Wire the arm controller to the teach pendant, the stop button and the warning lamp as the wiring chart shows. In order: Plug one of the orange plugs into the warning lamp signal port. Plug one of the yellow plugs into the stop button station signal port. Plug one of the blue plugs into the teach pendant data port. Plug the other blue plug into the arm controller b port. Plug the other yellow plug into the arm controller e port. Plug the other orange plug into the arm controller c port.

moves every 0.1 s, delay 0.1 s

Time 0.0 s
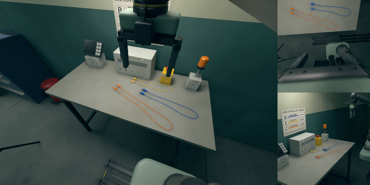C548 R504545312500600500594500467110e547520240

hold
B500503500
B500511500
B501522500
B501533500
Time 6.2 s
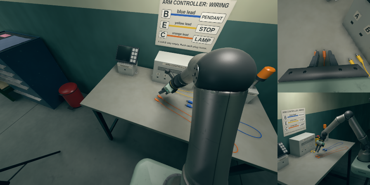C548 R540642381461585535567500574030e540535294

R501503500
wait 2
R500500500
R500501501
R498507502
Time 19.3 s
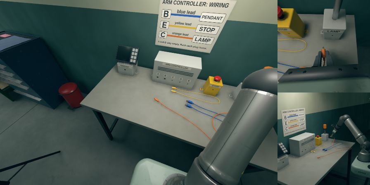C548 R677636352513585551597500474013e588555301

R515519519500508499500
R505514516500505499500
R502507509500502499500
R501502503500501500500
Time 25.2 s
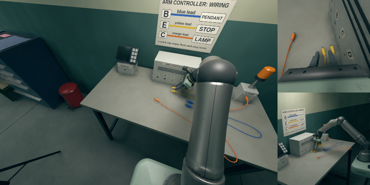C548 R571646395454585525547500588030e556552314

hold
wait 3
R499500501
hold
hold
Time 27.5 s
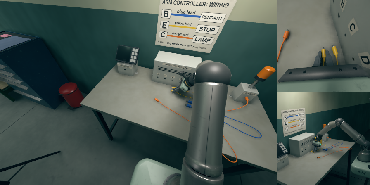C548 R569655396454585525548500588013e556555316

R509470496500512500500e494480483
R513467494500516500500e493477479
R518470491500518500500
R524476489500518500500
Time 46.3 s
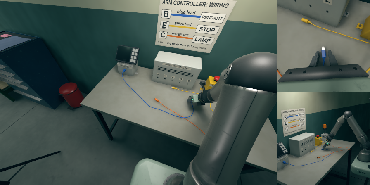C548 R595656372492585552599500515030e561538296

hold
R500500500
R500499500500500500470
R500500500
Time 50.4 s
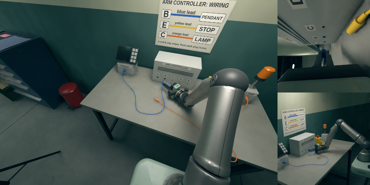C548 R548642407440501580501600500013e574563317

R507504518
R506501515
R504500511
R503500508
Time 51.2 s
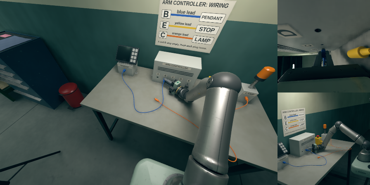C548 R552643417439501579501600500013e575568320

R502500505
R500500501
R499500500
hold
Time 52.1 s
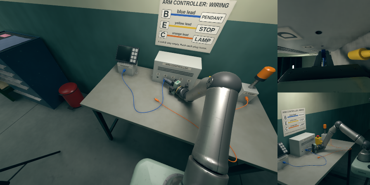C548 R552643416440501580501600499013e575568320

hold
hold
hold
hold
R504499495
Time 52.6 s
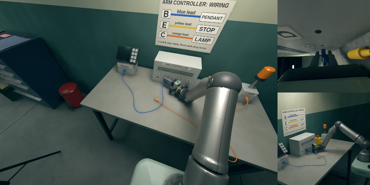C548 R552643416440501580501600499030e575568320

R512497485
R516494479501499497500e503488491
R513493478501496492500
R507490481501493487500
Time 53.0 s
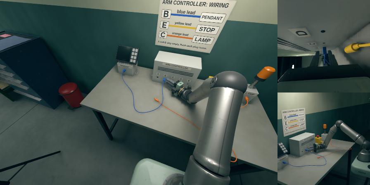C548 R557641409439503579505600500030e576563316

R504488485502492484500
R500487487502492484500
R498487488502492484500
R499486488502492483500
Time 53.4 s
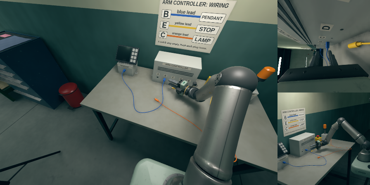C548 R558637403433514573525597504030e573556312

R499486487502492483500
R499487486502492484500
R500489486502492484500
R504492486502492484500
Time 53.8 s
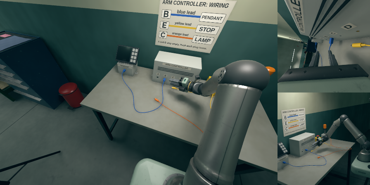C548 R558630396430532564550586512030e567545304

R508495488502492484500
R513499493501493484500
R516502499502492483500
R518504503502492483500
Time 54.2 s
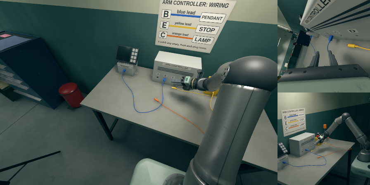C548 R562629392433548557568570521030e565542301

R518505506502492484500
R516506506502492484500
R516508506502493484500
R514510506502493484520
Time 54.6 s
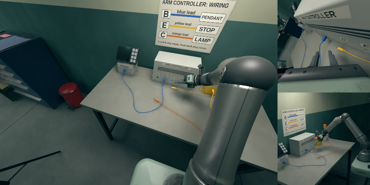C548 R570631394440562551580551532030e564543303

R513513505502493483500
R511515504502492483500
R509515503502492484500e490504507
R507517503502493484500
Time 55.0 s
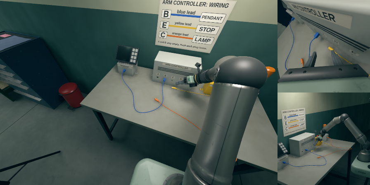C548 R575637396452574546585528543050e561545306

R505518503502493483500
R506517502502493484500
R504514502501494487500
R503509501501496491500
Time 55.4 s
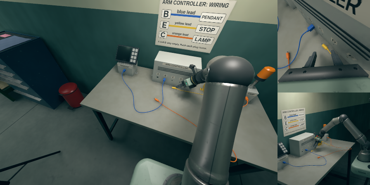C548 R578644397466583544584507553050e557546308

R502505500501498495500
R501502500500499498500
R500501500500500499500
hold
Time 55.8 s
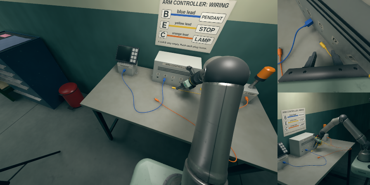C548 R579646398470585544583500556050e556546308

hold
hold
R489507506500500500506
R479515511
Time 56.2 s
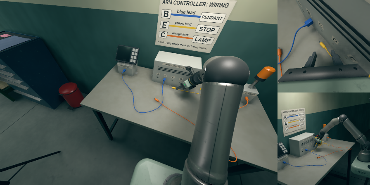C548 R578647398471585544583500556050e556547309

R481519511
R490517506
R497513502
R499510501
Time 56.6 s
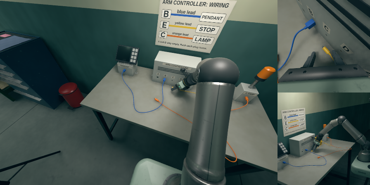C548 R572654402471585544583500556056e555550312

R499506499
R499502496500499500490
R498500490500498500500
R498500486500496500490
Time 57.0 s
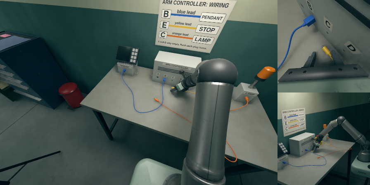C548 R571656401470585543582500557046e556550312

R498500484500494500500
R498500484500494500500
R498500488500495500500e499496496
R498500492
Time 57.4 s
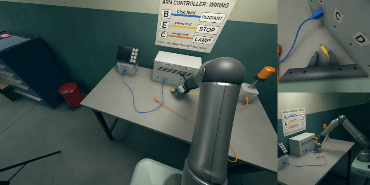C548 R570656394467585541578500563036e557547309

hold
hold
hold
R500500500500499500500
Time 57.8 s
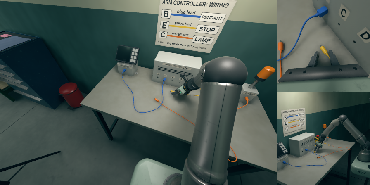C548 R570656392466585541577500564036e556547309

hold
hold
hold
hold
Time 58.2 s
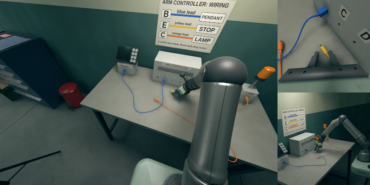C548 R570656392466585540576500565036e557547309

R499500501500495500494
R498500503500489500500
R498501504500485500500
R497500503500485501500
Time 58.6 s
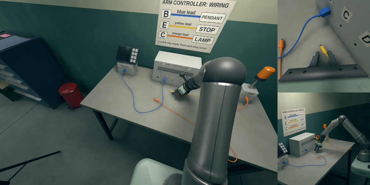C548 R569656393462585536569500573030e558550311

R498500503500485501500
R498500504500485500500
R498500503500487500500
R498500502500490500500
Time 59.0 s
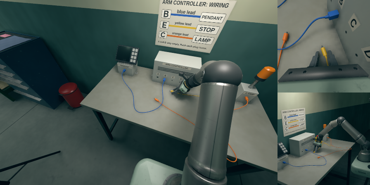C548 R568656395454585526550500587030e561554314

R499500501500494500500
hold
hold
R500500500500500500470
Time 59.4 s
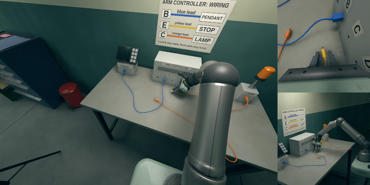C548 R568656395452585523543500590030e562555315

hold
hold
hold
R501499500500501500500
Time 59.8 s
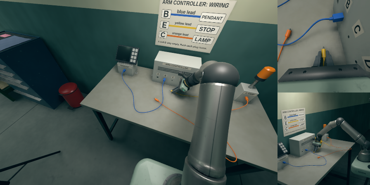C548 R568656395452585523543500590014e562555315

R501492500500503500500
R502485500500507500500
R502482499500512500500
R502482499500517500500
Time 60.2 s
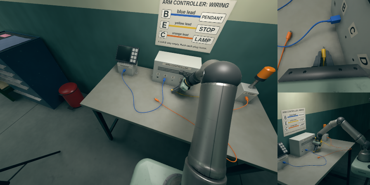C548 R568652395454585527550500586014e560551312

R502482499500519500500e486482485
R502483499500519500500
R504484499500518500500
R507484498500518500500
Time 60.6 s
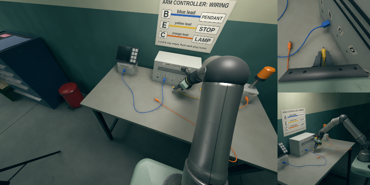C548 R569644395463585539573500569014e555543305

R509486496500519500500
R511488496500519500500
R514491495499519500500
R516494495499519499500
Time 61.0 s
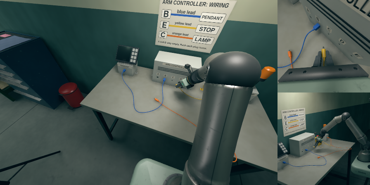C548 R574638393476585548589500545014e551538299

R516496495500519499500
R516499494500518500500
R517500495500518500500
R517501495500519500500
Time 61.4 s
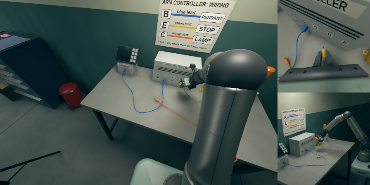C548 R581637391490585552598500518014e548536296

R517503497500519499500e487501502
R517505499500519499500
R513508503500519500500
R510510507500519500500
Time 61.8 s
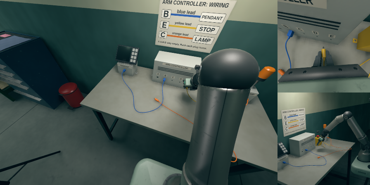C548 R589639390506585553599500488014e543537298

R506510509500516499500
R503509507500512499500
R502505504500508500500
R501503503500505500500
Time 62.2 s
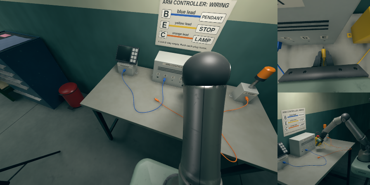C548 R591643393518585550594500467014e536541304

hold
hold
hold
R503501504
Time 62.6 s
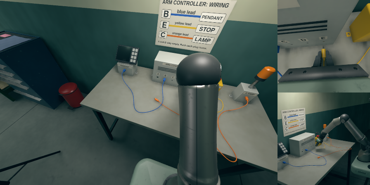C548 R591643393520585549593500464014e535542304

R506501507
R506501508
R504499507
R503499506
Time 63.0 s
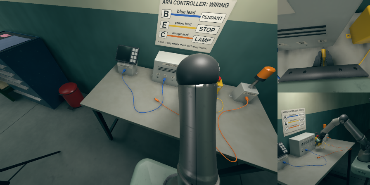C548 R593643396519585549593500464014e536544307

R502500507
R502500508
R504501510
R504501511500500500500
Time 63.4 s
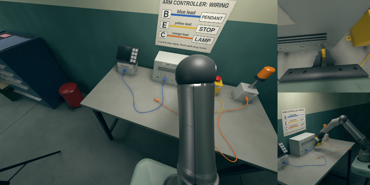C548 R594643399519585549593500464014e537546309

R504501510
R502501503
R500501499
hold
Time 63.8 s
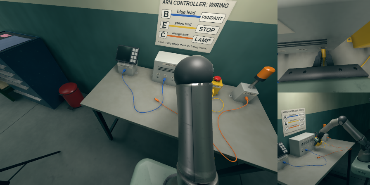C548 R595643400519585549593500464014e537546309

R500500498
hold
hold
R500500498500500500517
hold
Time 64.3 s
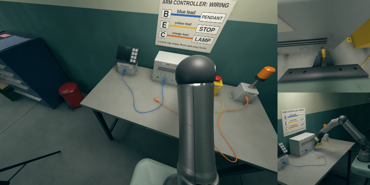C548 R594643400519585550593500464014e537546309

R500500499
hold
R499495497
R497484491500499500500
